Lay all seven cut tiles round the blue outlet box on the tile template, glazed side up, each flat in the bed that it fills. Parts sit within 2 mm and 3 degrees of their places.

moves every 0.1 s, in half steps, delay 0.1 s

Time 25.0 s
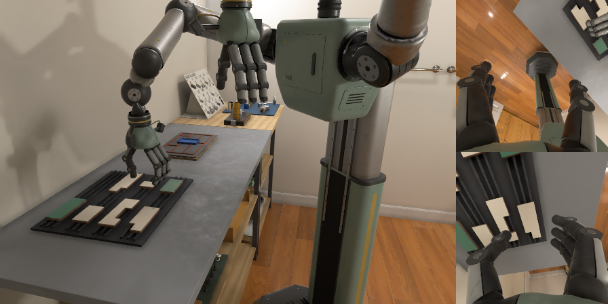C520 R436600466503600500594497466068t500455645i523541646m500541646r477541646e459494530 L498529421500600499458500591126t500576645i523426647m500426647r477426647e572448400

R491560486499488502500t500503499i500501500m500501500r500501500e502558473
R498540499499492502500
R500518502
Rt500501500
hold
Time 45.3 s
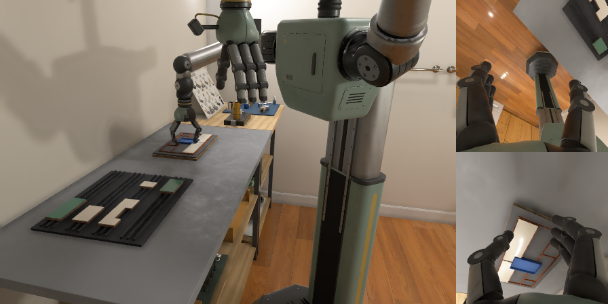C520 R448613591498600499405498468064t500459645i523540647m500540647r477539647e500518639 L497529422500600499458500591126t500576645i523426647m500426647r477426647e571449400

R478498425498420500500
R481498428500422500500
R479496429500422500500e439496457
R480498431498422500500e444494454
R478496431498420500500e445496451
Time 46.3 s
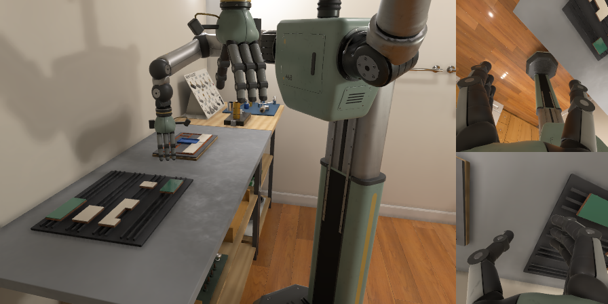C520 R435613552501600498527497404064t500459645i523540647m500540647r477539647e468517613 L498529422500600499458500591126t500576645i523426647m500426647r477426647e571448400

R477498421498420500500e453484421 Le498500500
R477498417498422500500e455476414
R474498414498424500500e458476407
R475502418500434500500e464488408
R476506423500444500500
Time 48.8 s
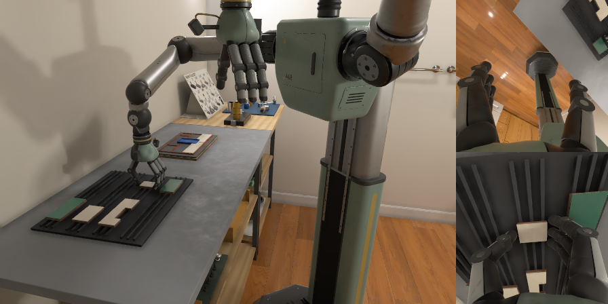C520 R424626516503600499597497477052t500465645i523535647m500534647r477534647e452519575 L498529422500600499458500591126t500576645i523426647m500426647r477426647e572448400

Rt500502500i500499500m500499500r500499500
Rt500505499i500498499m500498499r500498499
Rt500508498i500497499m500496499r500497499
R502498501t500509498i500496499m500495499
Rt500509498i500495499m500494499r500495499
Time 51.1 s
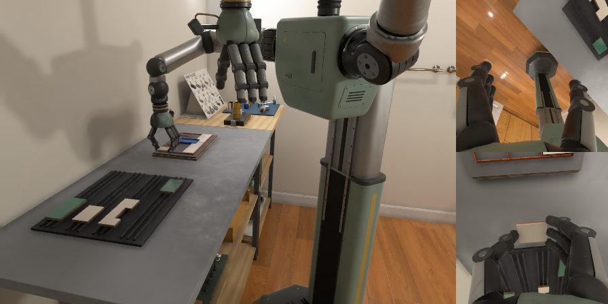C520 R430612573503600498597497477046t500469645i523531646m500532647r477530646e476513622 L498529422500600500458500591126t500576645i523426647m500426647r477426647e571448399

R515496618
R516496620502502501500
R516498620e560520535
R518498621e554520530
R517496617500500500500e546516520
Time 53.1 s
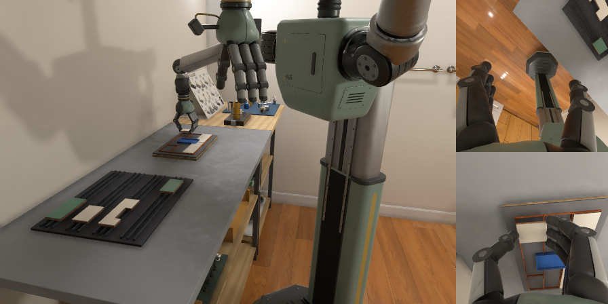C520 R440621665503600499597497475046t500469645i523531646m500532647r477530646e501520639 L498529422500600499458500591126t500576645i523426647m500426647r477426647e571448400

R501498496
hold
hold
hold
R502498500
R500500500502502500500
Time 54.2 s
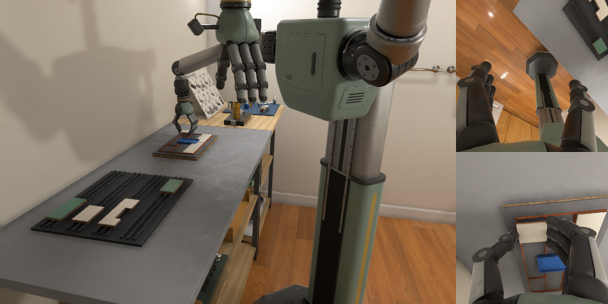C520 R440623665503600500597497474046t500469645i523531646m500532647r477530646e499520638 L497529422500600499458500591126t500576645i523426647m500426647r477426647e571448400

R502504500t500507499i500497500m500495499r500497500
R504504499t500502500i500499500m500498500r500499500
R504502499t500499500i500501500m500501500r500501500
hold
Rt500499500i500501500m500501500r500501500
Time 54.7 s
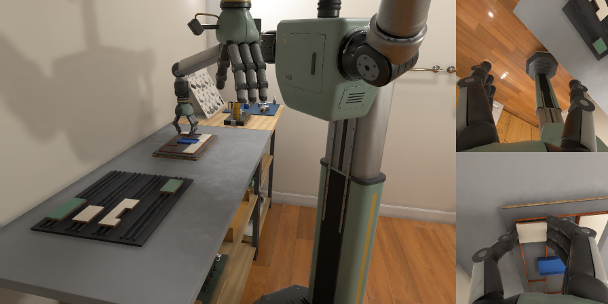C520 R440624665503600500597497474049t500467645i523532647m500533647r477531647e499520638 L498529422500600499458500591126t500576645i523426647m500426647r477426647e571448400

Ri500501500m500501500r500501500
Rt500497500i500503500m500503500r500503500
Rt500493500i500507500m500506500r500507500
Rt500492500i500507500m500507500r500507500
Rm500504500
Rr500503500
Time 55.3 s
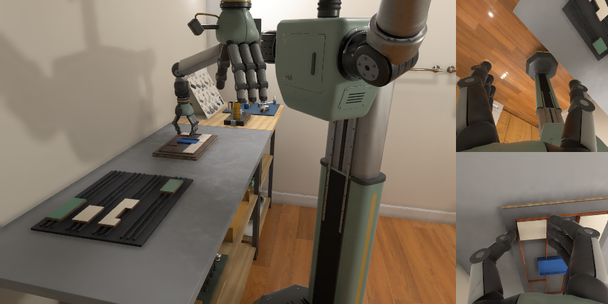C520 R440624665503600500597497474059t500462645i523538647m500538647r477537647e499520638 L498529422500600499458500591126t500576645i523426647m500426647r477426647e571448400

R504488499
R503470497
R501454479
R496444449
R491452418
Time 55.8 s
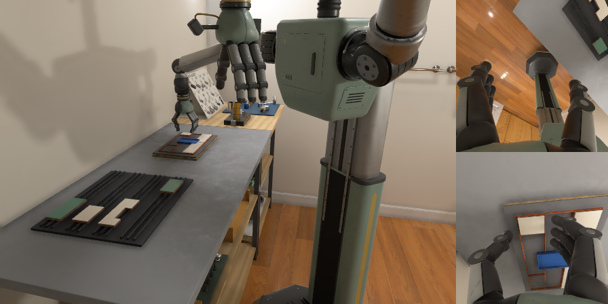C520 R439619663503600500597497474063t500459645i523540647m500540647r477540647e501519639 L497529422500600499458500591126t500576645i523426647m500426647r477426647e571448400

R487470392500498500500
R486490380
R487496374
R487498376
R487498374
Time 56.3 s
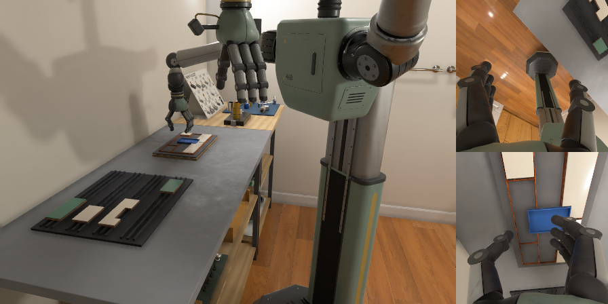C520 R436613635503600500597497475063t500459645i523540647m500540647r477540647e503519640 L498529422500600499458500591126t500576645i523426647m500426647r477426647e571448400

R486498378
R487498376
R488498378
R485500376500498500500
R485498374e429490451
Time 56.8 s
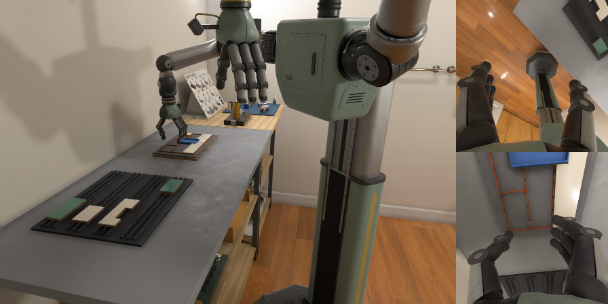C520 R432613601503600500597497475063t500459645i523540647m500540647r477540647e491517634 L498529422500600499458500591126t500576645i523426647m500426647r477426647e571448400

R485498376e429486443
R485496376
R488498378
R487498376
R486498378
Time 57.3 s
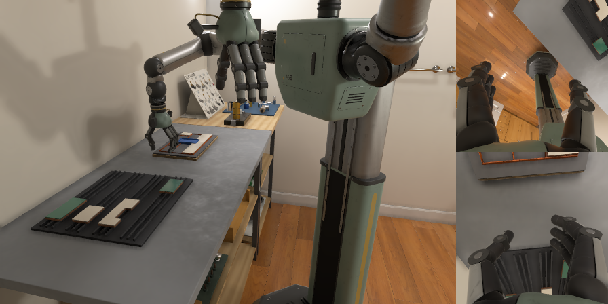C520 R427613567503600500597497476063t500459645i523540647m500540647r477540647e472515617 L497529422500600499458500591126t500576645i523426647m500426647r477426647e571448400

R485498374499498502500e439486405 Le498500500
R487498376e445480396
R486496378e451488396
R486498378
R485498376
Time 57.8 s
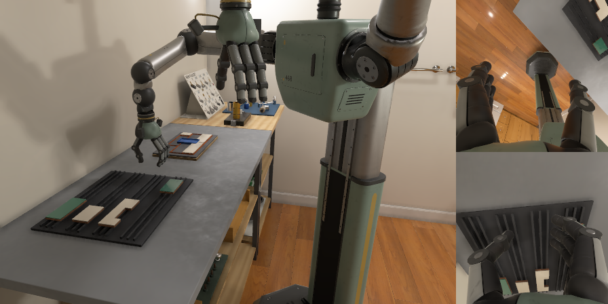C520 R423613534502600500597498476063t500459645i523540647m500540647r477540647e456513592 L498529422500600499458500591126t500576645i523426647m500426647r477426647e572449400

R488500378
R487498376e482494377
R488500378e492490368
R486498388e502500376
R490502404
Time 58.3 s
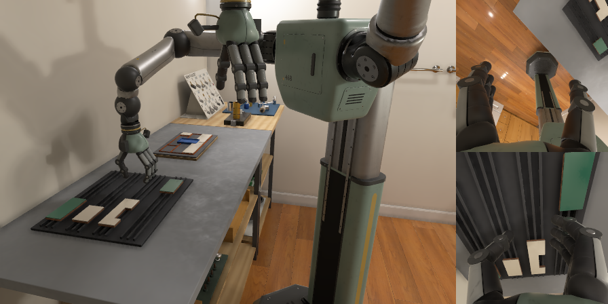C520 R419613500503600500597497477063t500458645i523540647m500540647r477540647e451512559 L498529422500600499458500591126t500576645i523426647m500426647r477426647e572448400

R491510428
R496518458
R500518482
hold
R500500502
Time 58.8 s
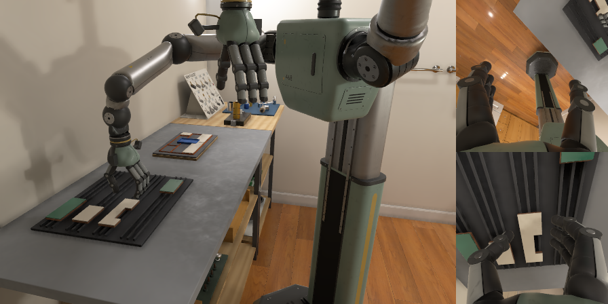C520 R417616482503600500597498476063t500459645i523540647m500540647r477540647e453516540 L498529421500600500458500591126t500576645i523426647m500426647r477426647e572448400

hold
hold
hold
R503498503
R503498505
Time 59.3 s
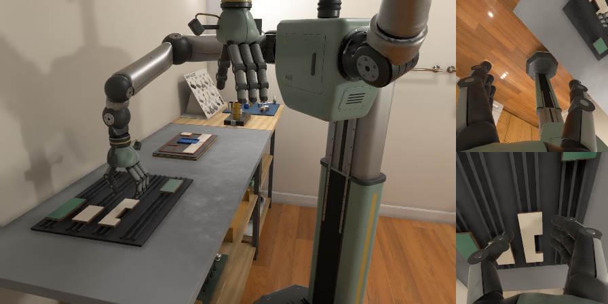C520 R417617482502600500597498477063t500459645i523540647m500540647r477540647e453516540 L498529421500600500458500591126t500576645i523426647m500426647r477426647e572448400

R503498505
hold
hold
hold
R500508502500498500500t500502500i500499500m500499500r500499500
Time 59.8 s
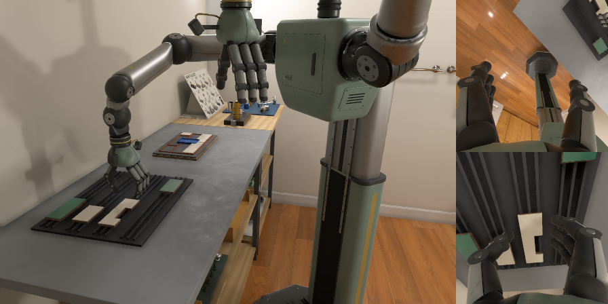C520 R417617483502600500597498477063t500459645i523540647m500540647r477540647e453516541 L498529421500600500458500591126t500576645i523426647m500426647r477426647e572448400

R499518504t500505500i500497500m500497500r500497500
R499528504t500503500
R499532502t500504500
R502530501t500501500
R502524501t500503500i500499500m500498500r500499500
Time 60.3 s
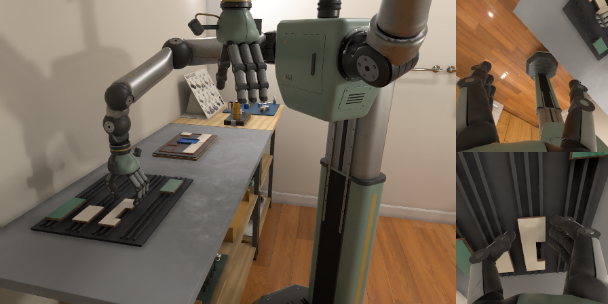C520 R416623483503600500597497477057t500462645i523537647m500537647r477537647e453520539 L498529421500600500458500591126t500576645i523426647m500426647r477426647e572448400

R503514503t500510498i500494499m500494499r500494499
Rt500503500i500497500m500497500r500497500
Rt500504500i500495500m500495500r500495500
Rt500499500i500496500m500495500r500496500
Ri500495500r500495500
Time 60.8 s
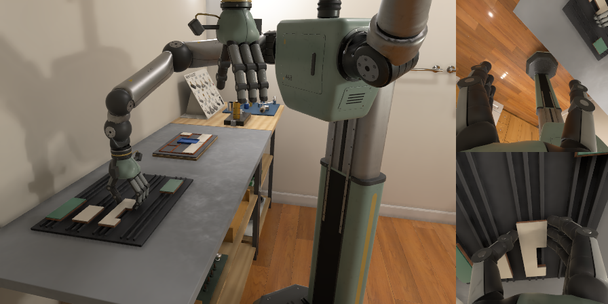C520 R417626483502600500597498477048t500467645i523533646m500533647r477533646e453522539 L498529421500600500458500591126t500576645i523426647m500426647r477426647e572448400

Ri500495500m500501500r500501500
R501496504t500502500i500500501m500499500r500500501
R501480504t500512498i500497499m500494499r500495499
R504460507t500521495i500491498m500489498r500490498
R507440531t500524493i500488497m500487497r500487497
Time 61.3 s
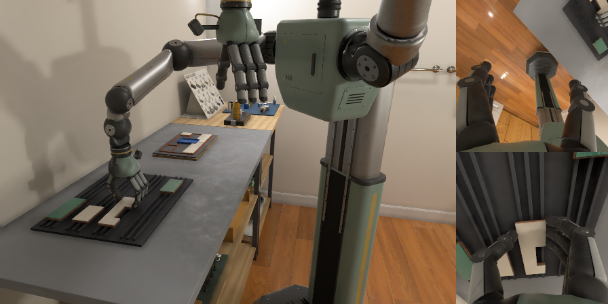C520 R416624484502600500597498477046t500467645i523531647m500531647r477531647e453521540 L498529421500600500458500591126t500576645i523426647m500426647r477426647e572448400

R509432564i500488497m500487497
R513452598t500522493i500485496m500484496r500491498
R518478621500500498500t500521494i500485497m500485497e496474616
R520494631t500520494r500492498
R518496631i500486497m500486497
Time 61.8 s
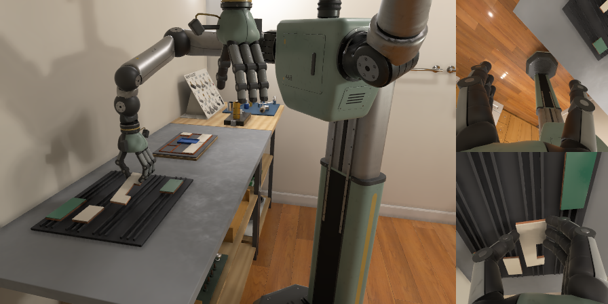C520 R419612506502600500597498477043t500469644i523531646m500530647r477526646e451512562 L498529422500600500458500591126t500576645i523426647m500426647r477426647e572448400

R517498627m500487497
R517498627t500519495r500493498
R519498627i500487497
R519498627e544496599
R519498625
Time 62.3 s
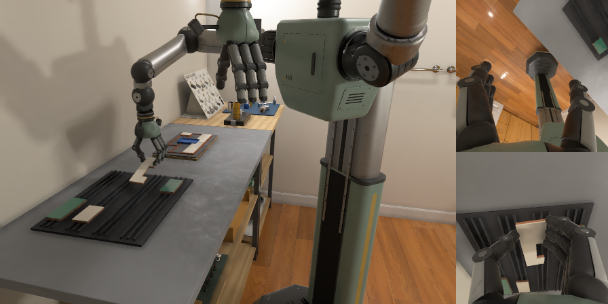C520 R423613542503600499597497477041t500470644i523531647m500528646r477525646e458511595 L498529422500600500458500591126t500576645i523426647m500426647r477426647e572448400

R519500625500502500500t500516496i500485497m500490498
R519500627t500514496m500491498r500499500
R517496627t500513497i500486497r500501501
R517496625t500512497m500492498
R519498625t500511498i500487498r500502501
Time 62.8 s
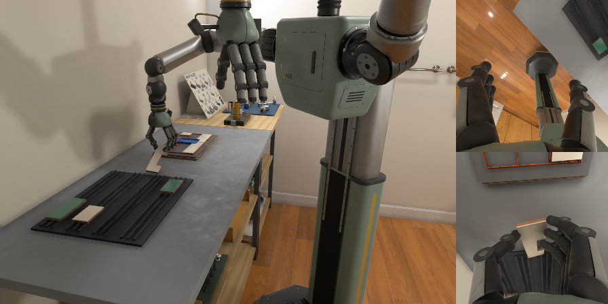C520 R427613577503600499597497477039t500471644i523532647m500527646r477520645e475512620 L498529422500600499458500591126t500576645i523426647m500426647r477426647e571448400

R519498625t500510498m500493499
R518498623500502500500
R519498625i500488498m500494499r500501500
R519498625t500510498i500489498m500495499e554522530
R519498625500500500500t500509498r500501500
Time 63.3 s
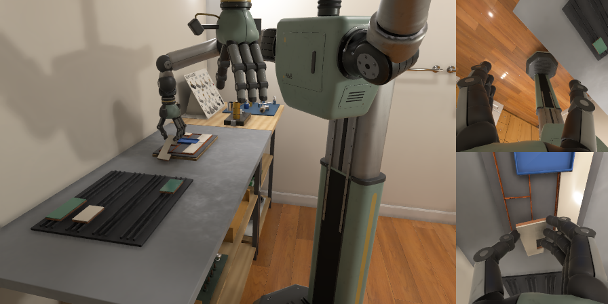C520 R432613612503600499597497476039t500470645i523532647m500527647r477522645e493516635 L498529422500600499458500591126t500576645i523426647m500426647r477426647e571448400

R519496625r500501500
R517496625m500496499
R518504621
R514514605
R513526583
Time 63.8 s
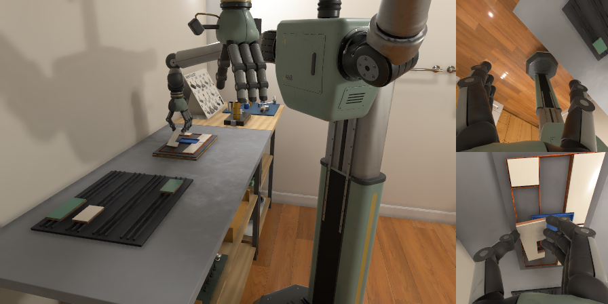C520 R436614645503600498597496476039t500470645i523532647m500527647r477523645e502520640 L498529422500600499458500591126t500576645i523426647m500426647r477426647e572449400

R509532549
R504532518t500510498i500492499m500494499r500499501
R503520503t500497501i500503501m500502500r500503501
Rm500503501
Rr500504501
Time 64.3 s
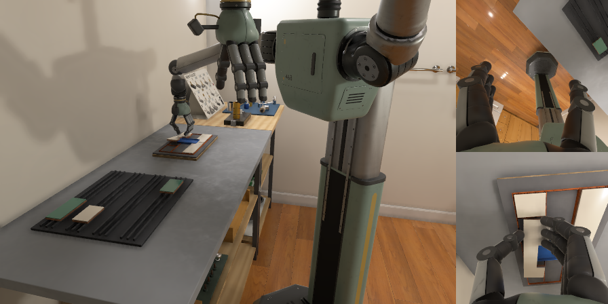C520 R437621655503600499597497476030t500476644i523524646m500524646r477523646e500520639 L497529422500600499458500591126t500576645i523426647m500426647r477426647e571449400

hold
R504498499t500497500i500502500m500502500r500506501
R503490497t500494500i500505500m500505500r500510501
R503482497500502500500t500491500i500508500m500508500r500515501
R505482497500506500500t500489500i500510500m500511500r500513500
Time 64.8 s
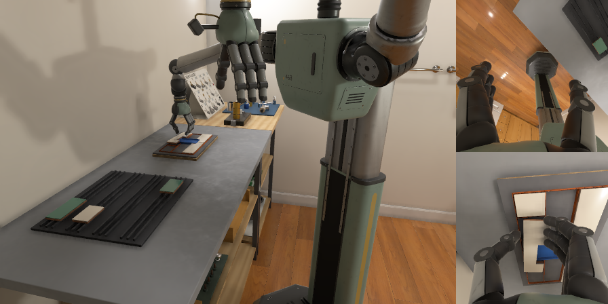C520 R437620655503600499597497476041t500470645i523529646m500528647r477530646e501520639 L497529422500600499458500591126t500576645i523426647m500426647r477426647e571449400

R507488496500508502500t500489500i500510500m500511500
R509494496502510501500m500507500
R509496496502512500500t500496500r500501500
R509494496500512500500
R509494496500510502500
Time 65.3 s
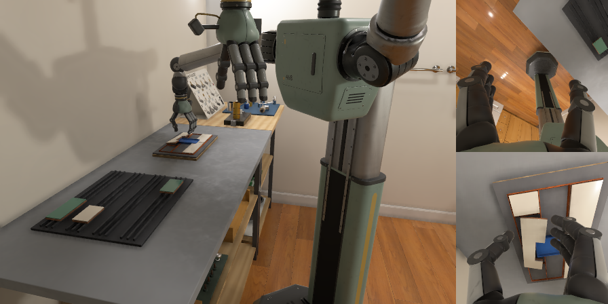C520 R439618654503600499594497467063t500459645i523540646m500540647r477540646e503520640 L498529422500600499458500591126t500576645i523426647m500426647r477426647e571449400

hold
hold
hold
hold
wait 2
R503496495
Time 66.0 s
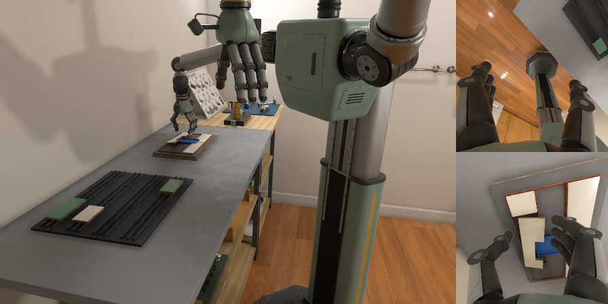C520 R439618654502600499593498464063t500459645i523540646m500540647r477540646e505520641 L497529422500600499458500591126t500576645i523426647m500426647r477426647e571449400

hold
hold
hold
R502500500498502492500t500504500i500497500m500496500r500496500
R498502500497504486500t500503500i500499500m500499500r500499500
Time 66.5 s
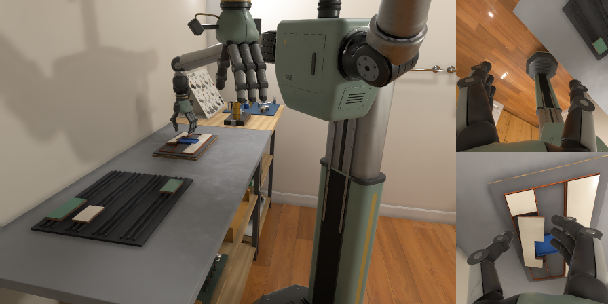C520 R439618653503600499593497464063t500459645i523540646m500540647r477540646e505520641 L498529422500600499458500591126t500576645i523426647m500426647r477426647e571449400

R496504501494504483500t500510499i500495500m500495500r500495500
R498504500494502483500t500502500i500498500m500498500r500498500
R498504500496502484500t500504500i500497500m500497500r500497500
R498502500497504486500t500498501m500499500
R500498500498502492500i500499500
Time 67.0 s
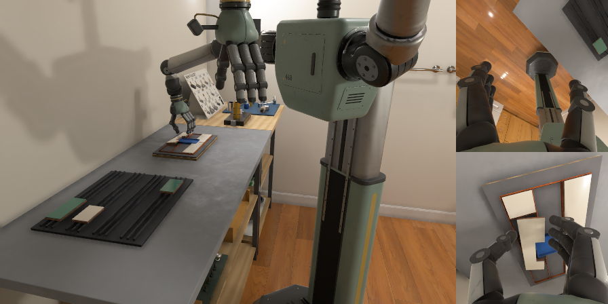C520 R438620654518598494590481461053t500465644i523536646m500536647r477536646e490519633 L497529422500600499458500591126t500576645i523426647m500426647r477426647e571449400

hold
R504498499t500499500
hold
hold
R503504497
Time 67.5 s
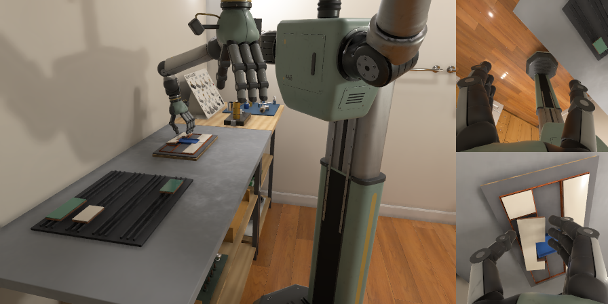C520 R438620654520598493590479461055t500463645i523536646m500535647r477535646e485520629 L498529422500600499458500591126t500576645i523426647m500426647r477426647e572449400

R505510497
R505510497
R506506499
R507502496500502500500
R509498496502504500500
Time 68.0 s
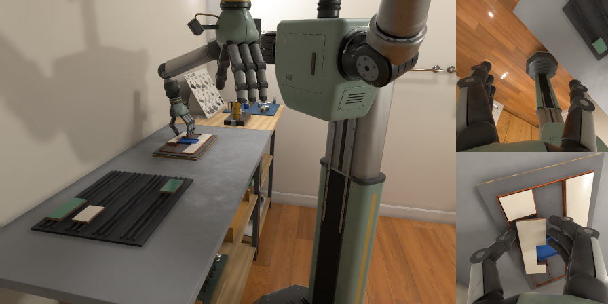C520 R439622653520598494590479461055t500463645i523536646m500535647r477535646e485521629 L497529422500600499458500591126t500576645i523426647m500426647r477426647e572449400

R509496496502504500500
R509498496500504500500
R508500498500504500500t500502500
R506502499
R506504499t500504500
